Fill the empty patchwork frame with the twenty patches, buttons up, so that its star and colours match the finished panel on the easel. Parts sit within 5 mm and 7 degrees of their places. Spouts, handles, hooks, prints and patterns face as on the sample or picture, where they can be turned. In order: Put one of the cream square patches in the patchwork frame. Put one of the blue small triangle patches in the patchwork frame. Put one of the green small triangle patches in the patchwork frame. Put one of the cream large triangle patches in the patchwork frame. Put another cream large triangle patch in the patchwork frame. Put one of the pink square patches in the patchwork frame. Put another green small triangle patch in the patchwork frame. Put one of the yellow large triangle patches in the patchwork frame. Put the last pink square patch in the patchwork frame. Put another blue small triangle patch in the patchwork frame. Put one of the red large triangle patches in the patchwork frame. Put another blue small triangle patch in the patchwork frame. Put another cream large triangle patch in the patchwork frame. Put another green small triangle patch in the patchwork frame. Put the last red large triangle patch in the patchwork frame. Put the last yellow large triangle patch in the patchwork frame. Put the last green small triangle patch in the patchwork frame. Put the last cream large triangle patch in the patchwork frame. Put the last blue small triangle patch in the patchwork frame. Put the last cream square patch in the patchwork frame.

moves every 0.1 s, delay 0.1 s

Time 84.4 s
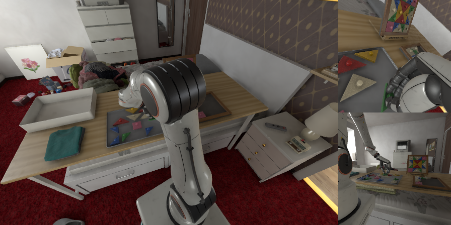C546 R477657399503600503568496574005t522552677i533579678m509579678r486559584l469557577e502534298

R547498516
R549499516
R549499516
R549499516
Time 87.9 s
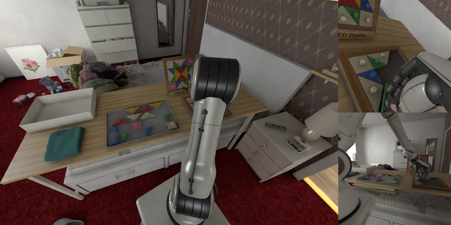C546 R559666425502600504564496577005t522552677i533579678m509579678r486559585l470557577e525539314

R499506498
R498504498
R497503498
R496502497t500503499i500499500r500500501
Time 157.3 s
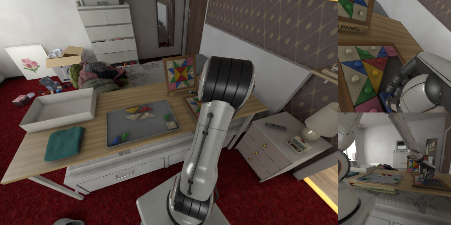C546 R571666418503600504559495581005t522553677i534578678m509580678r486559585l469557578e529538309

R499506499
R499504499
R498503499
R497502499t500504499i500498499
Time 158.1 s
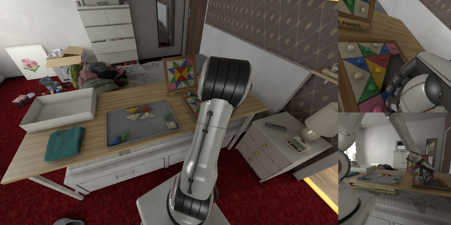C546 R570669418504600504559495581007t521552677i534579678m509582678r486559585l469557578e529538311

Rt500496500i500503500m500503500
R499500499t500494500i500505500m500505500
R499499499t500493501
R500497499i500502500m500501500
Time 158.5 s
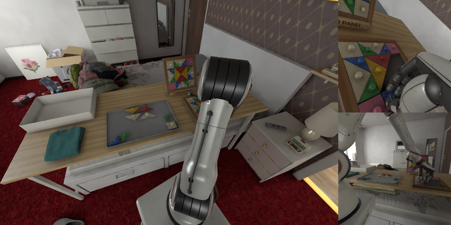C546 R570669418504600504559495581014t521550676i534584678m509586678r486559585l469557578e529538311

Rt501493501
hold
Rt501498500
R499499500
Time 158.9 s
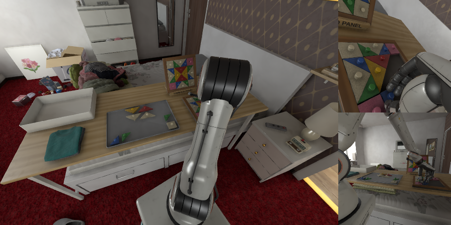C546 R570669418504600504559495581020t522544677i534584678m509586678r486559585l469557578e529538311

Rt500501500
Rt500502500
Rt500499500i500504500m500502500r500499502l500499502
R500496499t500499500r500500503
R500492499t499499500m500502500r500500503l500500502
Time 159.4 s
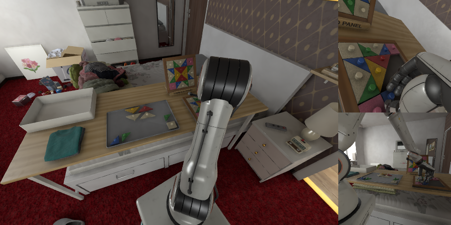C546 R570668418504600504559495581022t522544677i534587678m509587678r486558587l469556579e529538310

R498485499501499500500t500501500r500500503l501500502
R494481499500498500500r500500503l501500502
R485480498500496500500t500501500r500500503l500500502
R476483498500494500500r500500503l500500502
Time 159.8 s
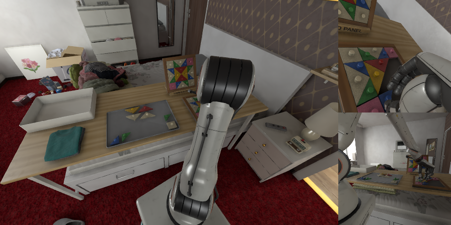C546 R567661418504600505556494583022t522545677i534588678m509588678r486558591l469556582e527536306

R466490497500491500500r500499502l500500502
R458496497499488501500r500499502
R452498497499486501500l501499501
R449499497500485501500l501499501
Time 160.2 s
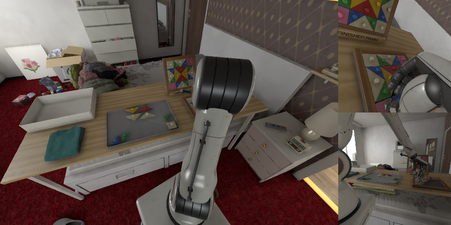C546 R550658417503600505541495591022t522545677i534588678m509588678r486557593l469556584e522534300

R448501497500485501500
R447502497500485501500
R448501497500485501500
R447501496499485501500
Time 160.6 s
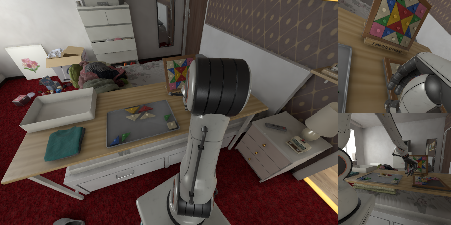C546 R528658417502600505520494598022t522545677i534588678m509588678r486557594l470555584e519533297

R448501496499486501500
R447501497500486502500
R447501497500485502500
R447501497500485501500
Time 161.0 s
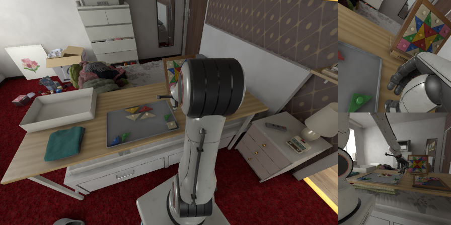C546 R506658416501600505498495600022t522545677i534588678m509588678r486557594l470555584e516532297

R447501497500485501500
R446501496500485502500
R446503496499486502500
R446504497499486501500
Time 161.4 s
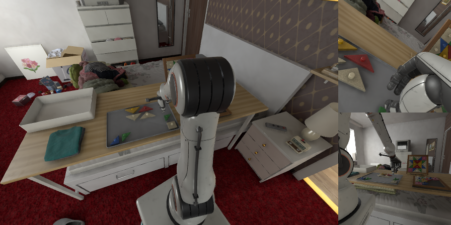C546 R484659415500600504476496597022t522545677i534588678m509588678r486557594l470555584e512533300

R448506498500485501500
R454508497500486502500
R463508498500488502500
R472506499500490502500
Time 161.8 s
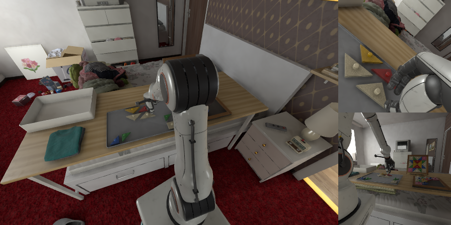C546 R464663414500600504457496590022t522545677i534588678m509588678r486557594l470555584e508536306

R483503499500494502500
R492501500500497502500
R498499500500498501500
hold
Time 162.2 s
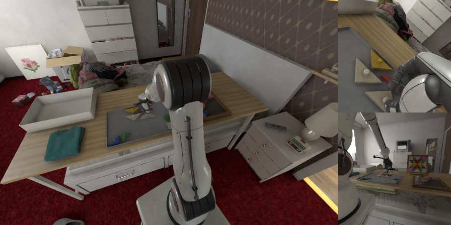C546 R460664414499600504451496587022t522545677i534588678m509588678r486557594l470555584e506537308

hold
hold
hold
hold
hold
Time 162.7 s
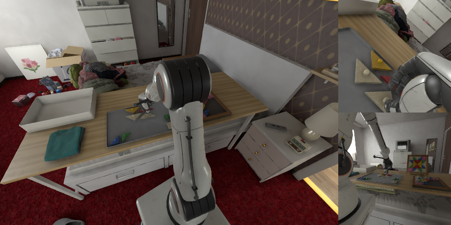C546 R460664414498600504451496587022t522545677i534588678m509588678r486557594l470555584e506537308

R502500499
hold
R501499499
hold
hold
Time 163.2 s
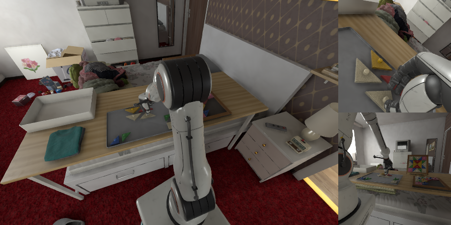C546 R460664414498600504451496587022t522545677i534588678m509588678r486557594l470555584e506537308

R501504499
R502509499t500501500i500499500m500499500
R502513499t500505499i499497499m500498499r500500499l500500499
R502512500t500502500i500497500m500498500r500499500l500500501
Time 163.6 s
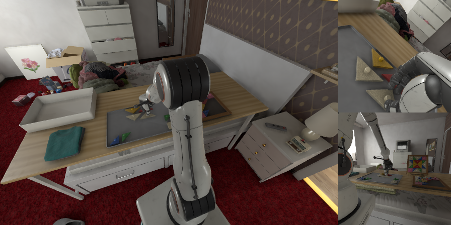C546 R460668414498600503451496587020t522546677i534587678m509587678r486557594l470555584e506538310

R501510499t500503499i500498499m500498499r500500499l501500500
R501505499t500499500i500499500m500499500r500500501l501500501
R500501499
Ri500501501
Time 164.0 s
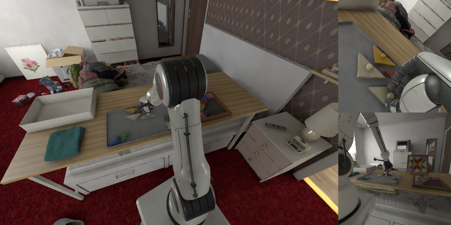C546 R460671414498600503451496587016t522548676i534585678m509585677r486557594l470555585e505539312

hold
Rt500501500i500498500m500498500
Rt500504500i500494499m500496500
Rm500496500
Rt500504500i500495500m500496500
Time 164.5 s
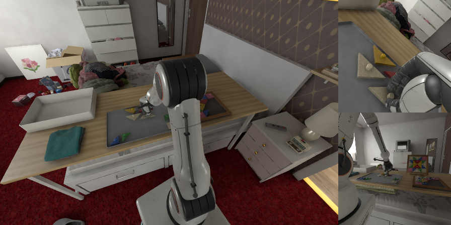C546 R460671414498600503451496587010t522550676i534581678m509582678r486557594l470555585e505539312

Rt500503500i500496500m500496500
Rt500499500i500496500m500495500
Rt500501500i500499500m500499500
Rt500505498i499499499m499499499r500500497l500501498
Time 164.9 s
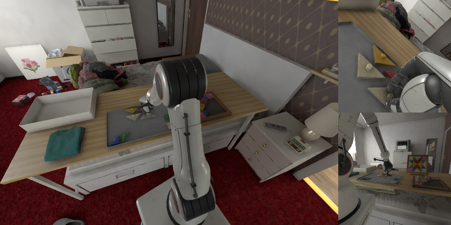C546 R460671414498600504451496587007t522550677i534578678m509579678r486557594l470555585e505539312

Rt500508498r500500496l501500496
Rt500508498i499498499m500498499r500500496l501500496
Rm500497499r500500496l501501496
Rt500505499i500496499r500500496l501501496
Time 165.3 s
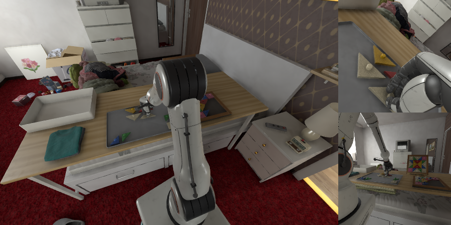C546 R460671414498600503451496587005t522553676i533579678m509580678r486557590l470556581e505539312

Rr500500496
Rr500501496l500500497
R501495499t500504499i499498500l500501497
R501489499
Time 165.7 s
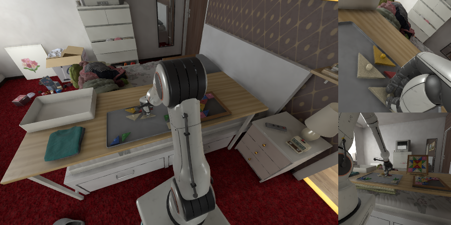C546 R460670414498600503451496587005t521552676i534578678m509579678r486557585l470557576e506538311

R503480499m500498499r499502499l500501499
R506473500l500500501
R515472500t500503499r499501500
R524477500r500500501
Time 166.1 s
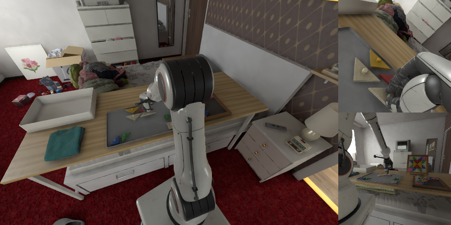C546 R463660414498600504451496587005t521552676i533578678m509579678r486559584l469558576e508536305

R535485500
R543493501
R549497501i500499499r500500501l501500501
R552499502500500500500
